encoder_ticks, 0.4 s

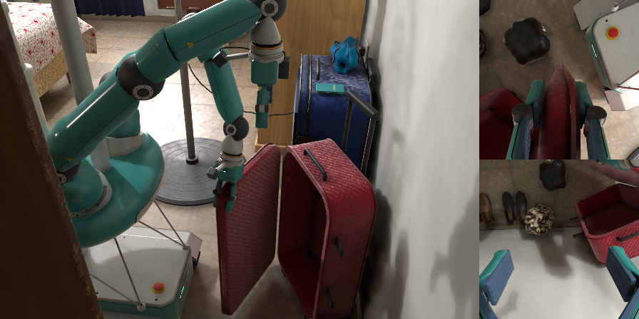R joints -18 44 28 -21 113 11, 551 -162 959, 0 0 -100, 0 100 0, 96. L joints -19 52 107 3 28 83, 428 -31 575, -13 -32 -94, -91 42 -2, 31. Torso joints 299. Camera 615 -963 1420, -12 80 -58, 99 14 -1
1840,2546,2365,1812,3339,2171,96,1833,2637,3268,2078,2370,2992,31,299

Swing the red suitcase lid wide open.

1840,2546,2365,1812,3339,2171,96,1867,2561,3444,2022,2342,2840,28,299
